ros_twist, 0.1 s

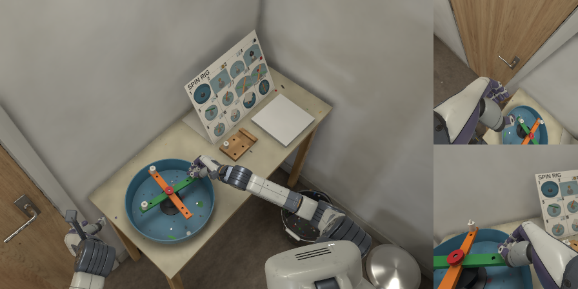R 631 -216 115, 45 54 -71, 85 -51 15, 0, tips 28 49 118, 18 47 121, 7 46 61, -10 43 56, -22 42 51. L 588 175 443, 38 -67 -64, -56 -72 42, 40, tips 15 -19 124, 21 -74 125, 4 -75 125, -12 -75 122, -28 -77 109. Camera 88 241 1470, 35 -39 -85, -74 -67 0

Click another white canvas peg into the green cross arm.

right_twist: {linear: {x: 0.007, y: 0.007, z: 0.090}, angular: {x: -0.14, y: 0.26, z: 0.02}}
right_gripper: {position: 0.000}
right_thumb: {thumb_x: 0.000, thumb_y: 0.000, thumb_z: 0.000}
right_index: {index_x: 0.000, index_y: 0.000, index_z: 0.000}
right_middle: {middle_x: 0.000, middle_y: 0.000, middle_z: 0.000}
right_ring: {ring_x: 0.000, ring_y: 0.000, ring_z: 0.000}
right_little: {little_x: 0.000, little_y: 0.000, little_z: 0.000}
left_twist: {linear: {x: 0.000, y: 0.000, z: 0.000}, angular: {x: 0.00, y: 0.00, z: 0.00}}
left_gripper: {position: 0.040}
left_thumb: {thumb_x: 0.000, thumb_y: 0.000, thumb_z: 0.000}
left_index: {index_x: 0.000, index_y: 0.000, index_z: 0.000}
left_middle: {middle_x: 0.000, middle_y: 0.000, middle_z: 0.000}
left_ring: {ring_x: 0.000, ring_y: 0.000, ring_z: 0.000}
left_little: {little_x: 0.000, little_y: 0.000, little_z: 0.000}
